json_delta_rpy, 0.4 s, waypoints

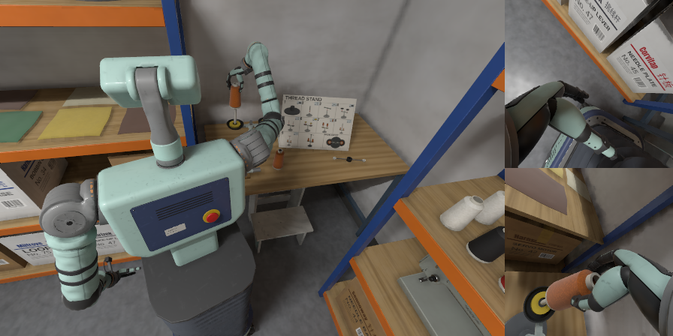R 523 -398 1140, -1 1 -100, 85 53 0, 39, tips 13 13 104, 18 65 105, 3 65 105. L 195 261 505, 6 -90 -43, -42 -42 81, 81, tips 13 10 103, 18 -89 104, 3 -89 105. Base. Camera -426 37 1657, 61 -36 -70, -46 -89 6

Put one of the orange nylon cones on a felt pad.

{"right": {"position": {"x": 0.6, "y": 0.1, "z": -5.9}, "rotation": {"roll": -1.4, "pitch": -0.5, "yaw": 0.0}, "grip": 0.31, "thumb": {"thumb_x": 1.1, "thumb_y": 16.7, "thumb_z": -3.0}, "index": {"index_x": -0.7, "index_y": -10.7, "index_z": -1.9}, "middle": {"middle_x": 0.3, "middle_y": -6.2, "middle_z": -1.3}}, "left": {"position": {"x": -0.1, "y": -0.1, "z": 0.1}, "rotation": {"roll": 0.0, "pitch": -0.1, "yaw": 0.0}}, "base": {"forward": 0.0, "left": -0.1, "turn_left": 0.0}}
